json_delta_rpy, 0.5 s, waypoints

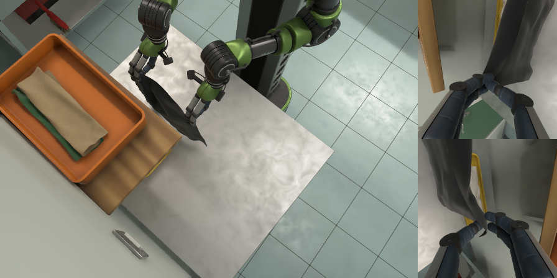R 481 -110 1073, 74 -4 -68, 67 -4 74, 0, tips 0 -11 146, 12 4 146, -12 6 148. L 480 125 1092, 74 -1 -68, -68 2 -74, 0, tips 0 5 144, 12 2 145, -12 -4 147. Base. Camera 726 415 2141, -21 -19 -96, -66 75 0

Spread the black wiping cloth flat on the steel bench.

{"right": {"position": {"x": 1.7, "y": -7.9, "z": 9.6}, "rotation": {"roll": -5.1, "pitch": 0.7, "yaw": 1.1}, "thumb": {"thumb_x": 0.0, "thumb_y": 27.5, "thumb_z": -15.7}, "index": {"index_x": 0.0, "index_y": -19.1, "index_z": -10.1}, "middle": {"middle_x": 0.0, "middle_y": -24.8, "middle_z": -13.2}}, "left": {"position": {"x": 3.0, "y": -5.2, "z": -9.6}, "rotation": {"roll": 2.3, "pitch": 1.6, "yaw": -1.8}, "thumb": {"thumb_x": 0.0, "thumb_y": -22.7, "thumb_z": -13.5}, "index": {"index_x": 0.0, "index_y": 14.6, "index_z": -8.7}, "middle": {"middle_x": 0.0, "middle_y": 20.4, "middle_z": -11.1}}, "base": {"forward": -0.1, "left": 0.0, "turn_left": 0.0}}
